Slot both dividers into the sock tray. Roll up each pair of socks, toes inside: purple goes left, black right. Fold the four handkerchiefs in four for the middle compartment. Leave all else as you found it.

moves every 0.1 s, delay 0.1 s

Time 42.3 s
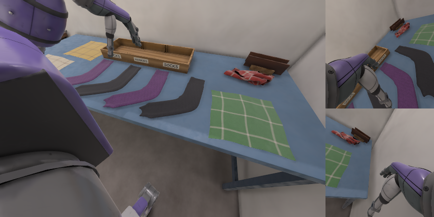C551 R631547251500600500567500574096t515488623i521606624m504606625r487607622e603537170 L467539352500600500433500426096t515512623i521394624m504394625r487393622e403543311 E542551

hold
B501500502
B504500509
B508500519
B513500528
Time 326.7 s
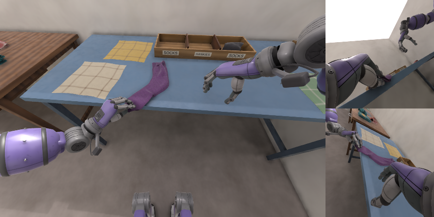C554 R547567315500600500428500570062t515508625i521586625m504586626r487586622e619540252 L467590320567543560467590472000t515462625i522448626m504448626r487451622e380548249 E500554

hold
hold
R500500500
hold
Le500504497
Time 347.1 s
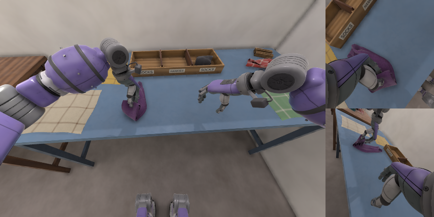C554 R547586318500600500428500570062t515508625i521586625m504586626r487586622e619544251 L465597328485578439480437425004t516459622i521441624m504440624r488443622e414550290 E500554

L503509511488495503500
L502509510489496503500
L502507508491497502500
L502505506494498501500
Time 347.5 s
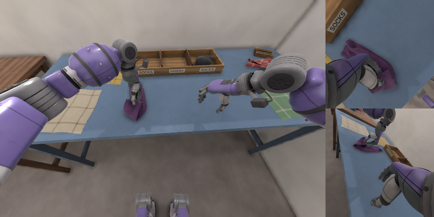C554 R547586318500600500428500570062t515508625i521586625m504586626r487586622e619544251 L467600333486564425488423437004t516459622i521441624m504440624r488443622e425550295 E500554

hold
hold
hold
L500500501
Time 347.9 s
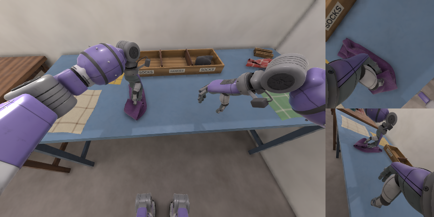C554 R547586319500600500428500570062t515508625i521586625m504586626r487586622e619544251 L467601334487561422489421439004t516459622i521441624m504440624r488444622e427550296 E500554

L500500501501499500500
L500500502
L500500502502500500500
L501499502503500500500t500496499i499504499m500501500r500499500
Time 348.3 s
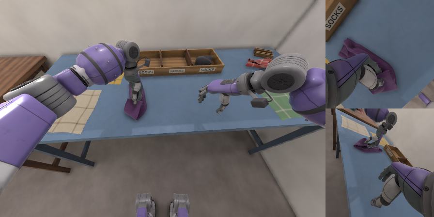C554 R547586318500600500428500570062t515508625i521586625m504586626r487586622e619544251 L467601334488562423490422438004t516459622i521441624m504440624r488444622e426550296 E500554

L501499502t500504501i500499500m500498500r500495500
L501499502502500500500t499511502i500495501m500495501r500491500
L500499503502500500500i500496501m500497501r500494500
L500498504503500499500t499512502i500492501m500494501r500493500
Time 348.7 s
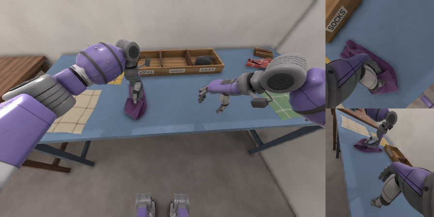C554 R547586318500600500428500570062t515508625i521586625m504586626r487586622e619544251 L467600335488565425490424436014t515466624i521438625m504437625r488437622e426550296 E500554

L501496505503500499500t500504500i500497500m500498500r500498500
L502488512506500499500t500505500i500495500m500495500r500495500
L502480517510500499500t500501500i500499500m500499500r500499500
L501479513513501498500t500505500i500496500m500495500r500495500
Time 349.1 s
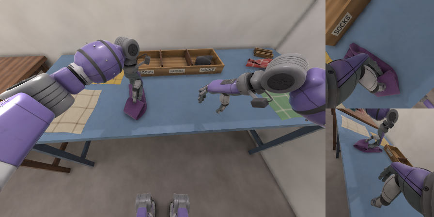C554 R547586318500600500428500570062t515508625i521586625m504586626r487586622e619544251 L468597340489571431489430430027t515474624i521432625m504432625r488432622e425547296 E500554

L499483505514502497500t500502500i500498500m500498500r500498500e480493494
L499485500515502497500t500504500i500496500m500495500r500495500e476494491
L499486497514502497500t500502500i500498500m500498500r500498500
L499486495514502497500t501504500i500496500m500496500r500496500
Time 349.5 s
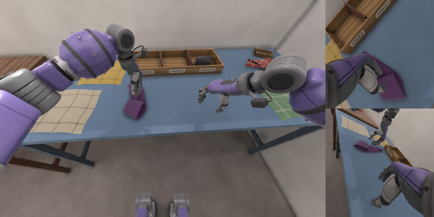C554 R547586319500600500428500570062t515508625i521586625m504586626r487586622e619544251 L468590342490585448484447417034t514478624i521428626m504428626r488428622e416545293 E500554

L498486495515502497500t501502500i500498500m500499500r500499500
L497489493515503497500t500504500i500496500m500496500r500496500
L497491491514503497500t500502500i500498500m500498500r500498500
L497494490514503496500t500503500i500497500m500497500r500497500
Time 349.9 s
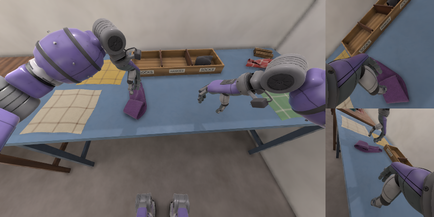C554 R547586319500600500428500570062t515508625i521586625m504586626r487586622e619544251 L467585340492595469479468408042t515481624i521425626m504425626r488424622e406545286 E500554

L497496488514503496500
L497499486514503496500t500503500i500498500m500498500r500498500
L497500486514504496500
L497500486514504496500t500503500i500498500m500498500r500498500
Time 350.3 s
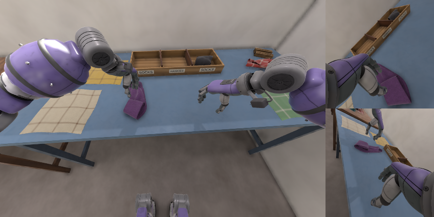C554 R547586319500600500428500570062t515508625i521586625m504586626r487586622e619544251 L466584337497599488474487404046t515483624i521423626m504423626r488422622e398547279 E500554

L497501486514503496500
L496503486514503495500i500498500m500498500r500498500
L496506486514503495500
L497509487514503495500
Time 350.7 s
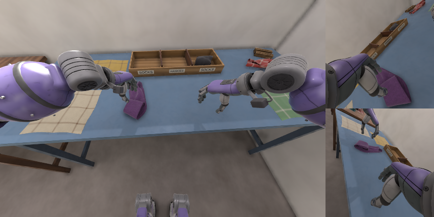C554 R547586319500600500428500570062t515508625i521586625m504586626r487586622e619544251 L465584331504599512468513406051t515486624i521420626m504420626r488420622e387549264 E500554

L498511488514503495500
L498512489513503495500
L498512490512502496500
L498509493509501497500
